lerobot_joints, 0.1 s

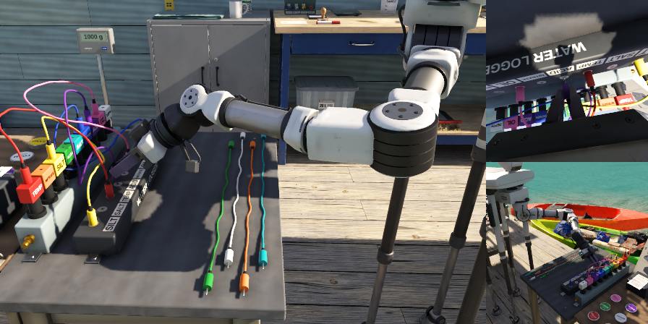R joints -51 82 95 107 -41 -49 -53, 884 -88 79, 75 -26 -61, 34 94 0, 13. Torso joints 629. Base. Camera 862 699 479, -26 -85 -46, -95 30 -1
{"j1.pos": -50.8, "j2.pos": 81.8, "j3.pos": 95.1, "j4.pos": 107.3, "j5.pos": -40.8, "j6.pos": -49.1, "j7.pos": -53.4, "grip.pos": 11, "t1.pos": 629.0, "forward.pos": 0.0, "left.pos": 0.0, "turn_left.pos": 0.0}

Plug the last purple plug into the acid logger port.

{"j1.pos": -50.8, "j2.pos": 81.2, "j3.pos": 95.6, "j4.pos": 106.8, "j5.pos": -40.3, "j6.pos": -48.8, "j7.pos": -53.2, "grip.pos": 6, "t1.pos": 628.8, "forward.pos": 0.1, "left.pos": 0.0, "turn_left.pos": 0.0}
